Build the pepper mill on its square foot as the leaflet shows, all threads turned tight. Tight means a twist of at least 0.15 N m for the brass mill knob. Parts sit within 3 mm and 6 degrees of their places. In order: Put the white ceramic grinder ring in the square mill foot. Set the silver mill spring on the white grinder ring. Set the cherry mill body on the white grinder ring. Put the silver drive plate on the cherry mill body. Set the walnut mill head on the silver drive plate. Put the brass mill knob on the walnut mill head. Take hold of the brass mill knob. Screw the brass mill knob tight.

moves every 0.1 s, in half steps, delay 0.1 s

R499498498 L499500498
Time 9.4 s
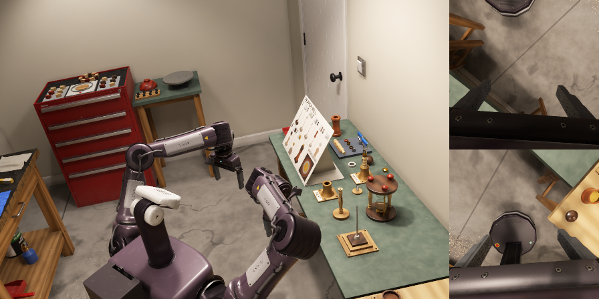C530 R506748515500600500575500434110e509672439 L463736592500600500424500566110e397671553

R499496498 L499496498
R499490498e501490504 L496488498e506492500
R497478497e501478504 L496478498e504480502
R496468498e501468504 L497468497e505470503
R496460498e501462507 L497460497e507464502
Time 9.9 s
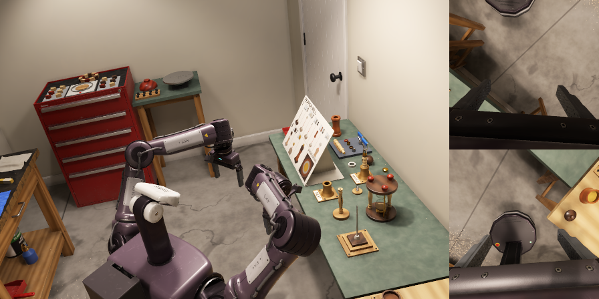C530 R506744515500600500575500434110e509670439 L463733592500600500425500566110e397668553

R499452498e498458507 L499452498e509460498
R499448498e497456505 L499448498e513458494
R499450498e497456505 L499450498e512460495
R499456498e500458506 L499456498e507462499
R499458498e500460506 L496460498e506462500
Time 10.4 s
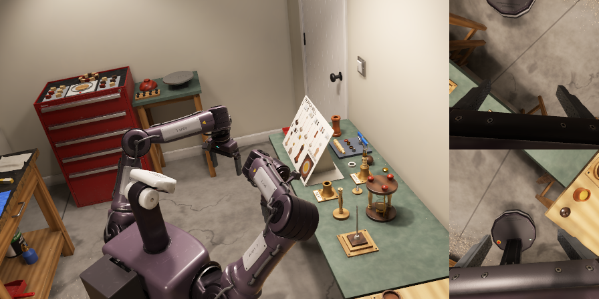C530 R506731515500600500575500434110e509658439 L464720592500600500425500566110e398657552

R497462500e501462507 L496462498e504464502
R497460500e500460506 L499460498e507464502
R499458498e500458506 L499458498e508462501
R499458498e501460504 L497460497e507462502
R497458497e501460504 L497460497e506462500
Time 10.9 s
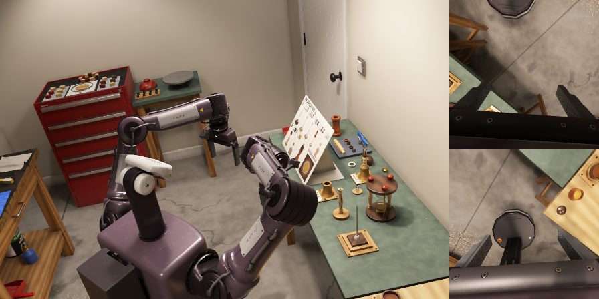C530 R506720515500600500575500434110e509647439 L464708592500600500424500566110e398645552

R497458497e500460506 L496458498e507462499
R497460500e501460507 L497460500e507464502
R497460500e501460507 L499462498e507464502
R499458498e500460506 L499458498e507462499
R499458498e500460506 L497458497e507462499
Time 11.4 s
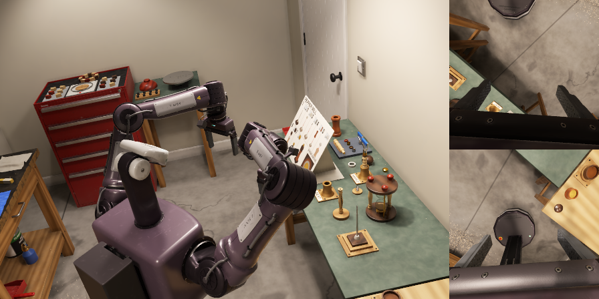C530 R506709515500600500575500434110e509635439 L464697592500600500424500566110e397634552

R497460497e500460506 L497458497e507464502
R497460497e502460506 L497460497e505464503
R499460498e502460506 L496460498e507462502
R497460500e501460507 L497460500e507462502
R497464500e502462506 L499466498e504464505
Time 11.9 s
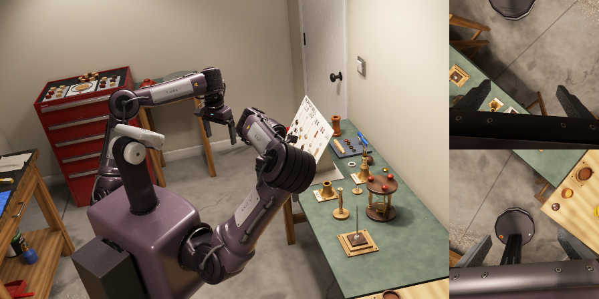C530 R506698515500600500575500434110e509624438 L463686592500600500424500566110e397623552

R496474498e505468506 L497476497e502470509
R497484497e502480506 L496484498e504482505
hold
hold
hold
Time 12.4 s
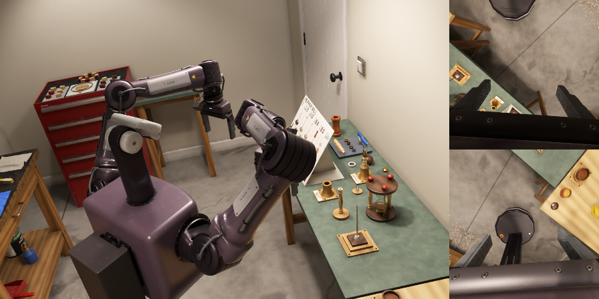C530 R506693515500600500575500434110e510617439 L463682592500600500425500566110e397616553

hold
L497498497
B501502498
B503505495
B506510489
B509515484
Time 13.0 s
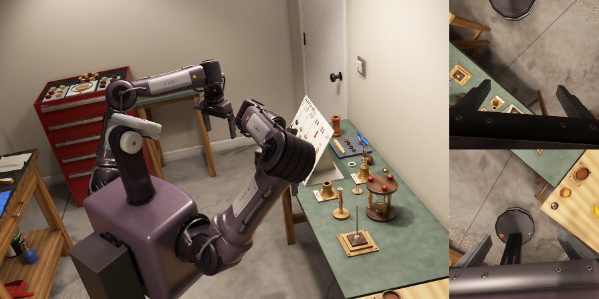C530 R506693515500600500575500434110e509617439 L464681592500600500425500566110e397616554

B512519479
B515523475
B518528470
B521532466
B523535461
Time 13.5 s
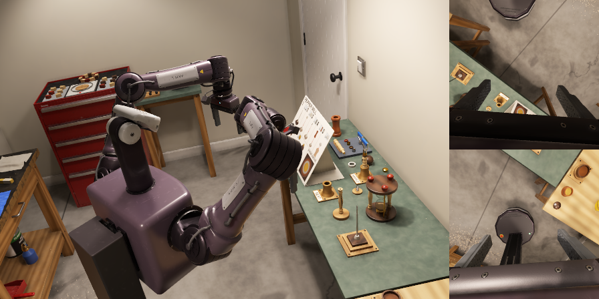C530 R507693520500600500568500427110e503617444 L473681601500600500432500573110e402616568

B525539457
B528542454
B530545450
B532548447
B534551444
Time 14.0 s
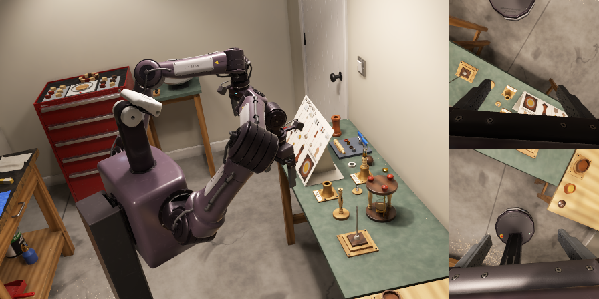C530 R509693529500600500554500416110e492617454 L490681615500600500446500584110e414616593

B536553442
B537555439
B539557437
B540558436
B540558435
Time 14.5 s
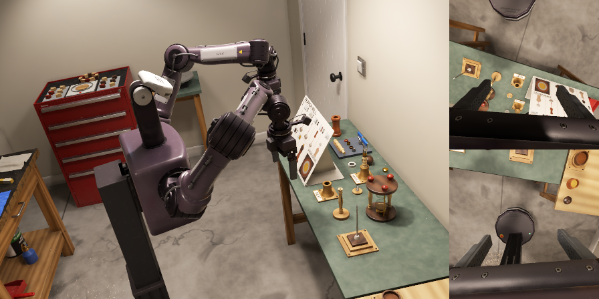C530 R515693540500600500533500406110e481617470 L516681628500600500467500594110e436616624

B540559434
B541560433
B541560433
B541559433
B541558435
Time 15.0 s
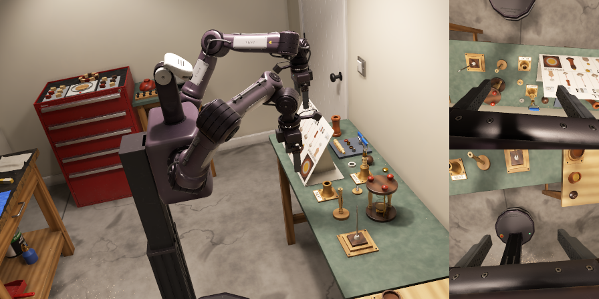C530 R523693549500600500510500401110e473617491 L544681634500600500490500599110e469616651

B540558436
B538557437
B537555439
B536552442
B534550444
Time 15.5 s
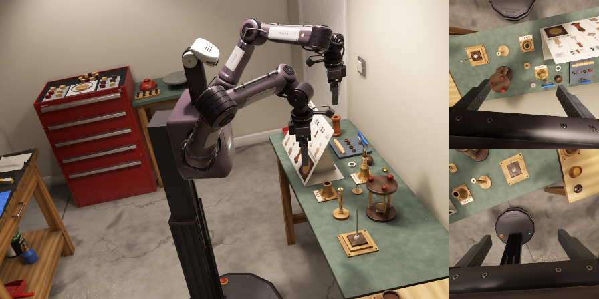C530 R534693557500600500483500401110e470617512 L578681633500600500517500599110e506616669

B532548447
B530546450
B528543453
B526539457
B523535461
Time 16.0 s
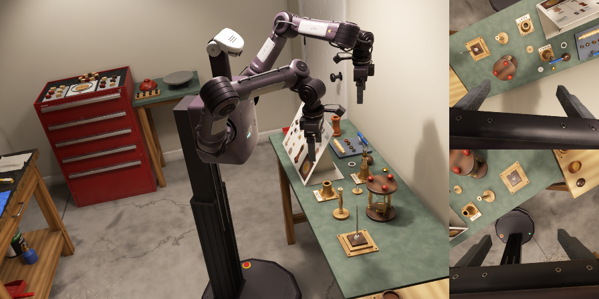C530 R544693560500600500464500407110e472617529 L601681627500600500536500593110e539616676

B520531466
B518528470
B515524474
B512519479
B509514484
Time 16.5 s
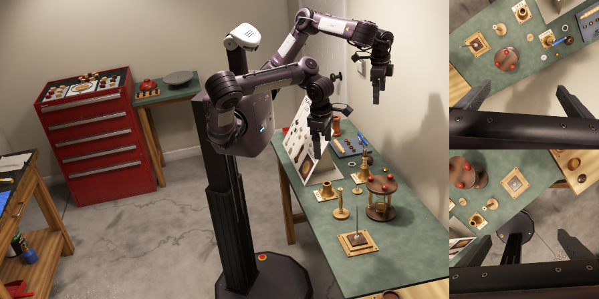C530 R549693561500600500454500411110e475617540 L614681621500600500546500589110e560615677

B506510489
B503506494
hold
hold
hold
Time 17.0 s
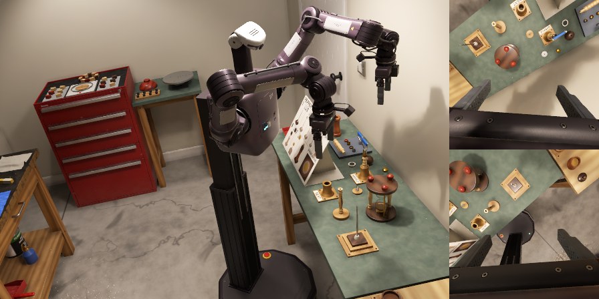C530 R551693562500600500451500413110e476617543 L618681619500600500549500587110e566615677

hold
hold
hold
hold
hold
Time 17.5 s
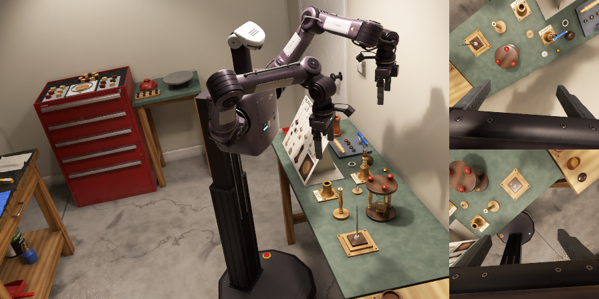C530 R551693561500600500451500413110e476617543 L618681619500600500549500587110e566616676

hold
E507503
E529513
E561527
E590540
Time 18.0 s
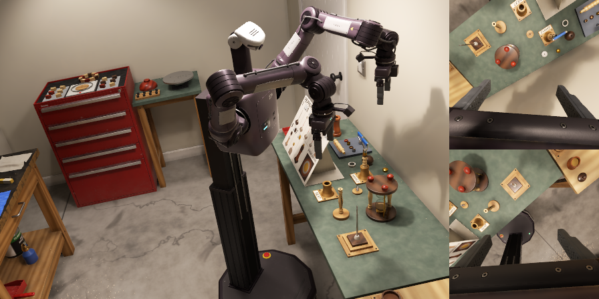C530 R551693561500600500451500413110e476617543 L618681619500600500549500587110e566616676

E606547
E604546
E582537
E549522
hold
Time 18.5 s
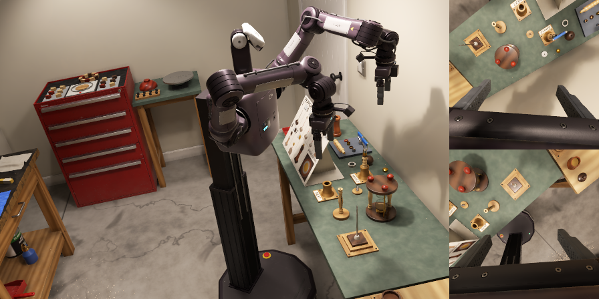C530 R551693562500600500451500413110e476617543 L618681619500600500549500587110e566616676

hold
L498500502
hold
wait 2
R502500478 L496510522500514498500e500496520
R507498452 L495524544498530498494e499492550
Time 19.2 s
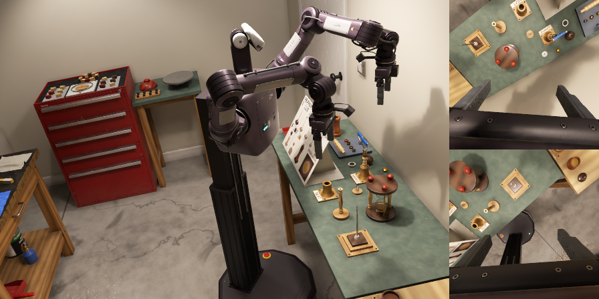C530 R551693561500600500451500413110e476617543 L618681619500600500549500587110e566616676

R514498429 L493538566498548498500
R517498413 L491550580498564500491e515514586
R514500425 L491556582498572500500e527528585
R510500447 L494558578500574500496e522532575
R503498472 L493556570504574500500e520532556
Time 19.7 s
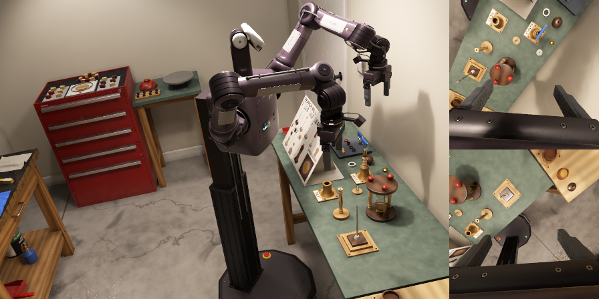C530 R555693542500600501451501413110e478618542 L616693636501600498585500553101e568617698

L491554563506576501497e517528544
L492552557506576501500e516528536
L494552552506574499497e515528530
L497552548508574499500e517530526
L499550544508576497496e512524521
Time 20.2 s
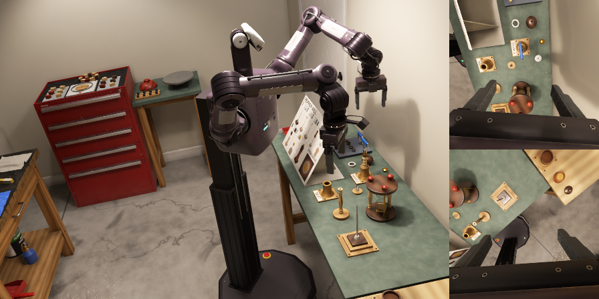C530 R555693539500600500451500413110e479618542 L615709653501600502599500484091e572626713

L502550540509576495500e508524521
L502548538509574493497e511530525
L502544536509574493500e513538532
L504544535507574491497e510544537
L507542533505574490500e505552545
